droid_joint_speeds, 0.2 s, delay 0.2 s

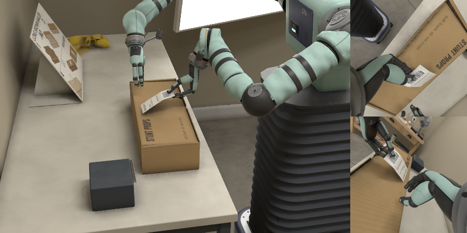R joints 104 35 -122 57 -18 52 93, 601 -70 145, -8 7 -99, 26 96 5, 24, tips 12 21 104, 18 57 105, 4 58 105. L joints 60 23 -54 105 75 -130 -64, 518 35 147, 93 1 -37, 37 -7 93, 0, tips 12 -35 104, 18 -43 105, 4 -45 105. Torso joints 260. Base. Camera 737 1371 818, -15 -86 -49, -98 17 0

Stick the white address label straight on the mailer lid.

[0.02, -0.08, 0.01, 0.02, -0.06, -0.09, -0.06, 0.71, 0.000, 0.000, 0.000, 0.000, 0.000, 0.000, 0.000, 0.000, 0.000, -0.06, 0.01, -0.05, 0.01, -0.11, 0.09, -0.03, 1.00, 0.000, 0.000, 0.000, 0.000, 0.000, 0.000, 0.000, 0.000, 0.000, 0.000, 0.000, 0.000, 0.00]
